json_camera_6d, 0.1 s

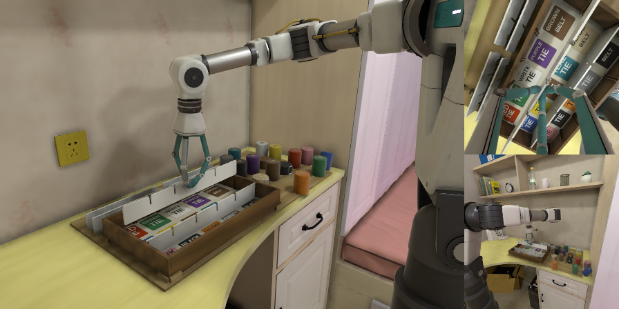R -116 79 918, -5 93 36, 77 26 -58, 0, tips 0 -8 199, 4 4 199, -4 4 199. Base. Camera 494, 0 -94 -34
{"arm": {"position": [-0.116, 0.079, 0.918], "rotation": [0.639, -0.250, 0.728, 0.768, 0.265, -0.583], "gripper": 0.000, "thumb": [0.000, -0.008, 0.199], "index": [0.004, 0.004, 0.199], "middle": [-0.004, 0.004, 0.199]}, "base": [0.000, 0.000, 0.000]}

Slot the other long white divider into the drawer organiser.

{"arm": {"position": [-0.117, 0.084, 0.920], "rotation": [0.638, -0.250, 0.728, 0.768, 0.264, -0.583], "gripper": 0.012, "thumb": [0.000, 0.007, 0.194], "index": [-0.013, -0.008, 0.191], "middle": [0.013, -0.008, 0.191]}, "base": [0.000, 0.000, 0.000]}
